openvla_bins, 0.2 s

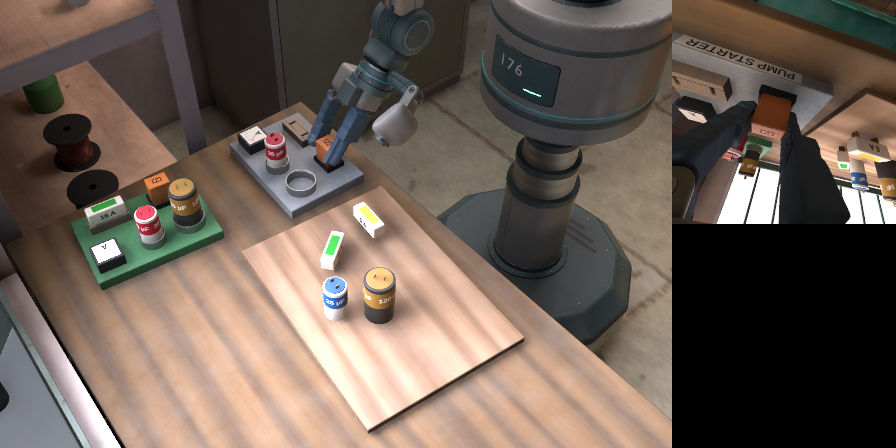R -8 -117 1312, -46 80 38, 58 59 -55, 34. Camera 944, -3 -67 -74

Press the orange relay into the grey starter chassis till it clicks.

129 129 128 128 128 128 127
